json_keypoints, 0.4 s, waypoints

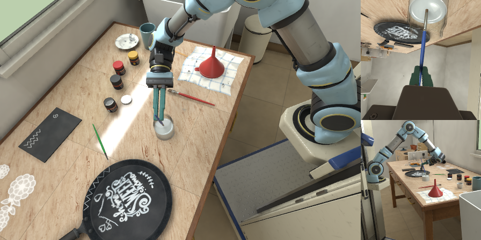R 614 -320 162, 38 86 -34, -92 40 -1, 6. Camera 652 12 683, -16 -49 -86, -93 37 -4
{"arm": {"points": [568.5, -423.4, 202.9, 625.5, -325.3, 161.8, 601.9, -315.0, 161.7]}}

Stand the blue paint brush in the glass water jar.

{"arm": {"points": [565.9, -430.6, 179.8, 620.4, -331.5, 138.4, 601.7, -323.3, 138.3]}}
